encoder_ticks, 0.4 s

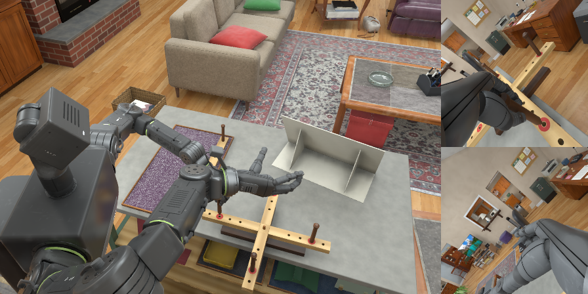R joints 139 24 -117 118 -144 65 26, 560 22 602, 68 73 -1, 72 -68 -15, 81, tips 13 -10 103, 18 89 104, 3 90 105, -11 90 102, -24 88 86. L joints -7 70 -13 127 60 -42 4, 420 259 171, 10 -9 -99, -80 58 -14, 8, tips 12 -28 105, 18 -51 106, 3 -47 106, -11 -42 102, -23 -44 91. Torso joints 876. Base. Camera 416 -528 1165, 1 73 -68, 100 -2 -1
3632,2322,716,3390,413,2788,2348,81,13,-10,103,18,89,104,3,90,105,-11,90,102,-24,88,86,1965,2850,1904,3494,2725,1574,2097,8,12,-28,105,18,-51,106,3,-47,106,-11,-42,102,-23,-44,91,876,0,0,2048

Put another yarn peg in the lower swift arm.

3632,2322,716,3389,413,2788,2348,81,13,-10,103,18,89,104,3,90,105,-11,90,102,-24,88,86,1991,2829,1879,3486,2713,1546,2095,0,13,-33,103,17,-46,105,3,-47,105,-11,-43,102,-23,-44,91,876,0,0,2048
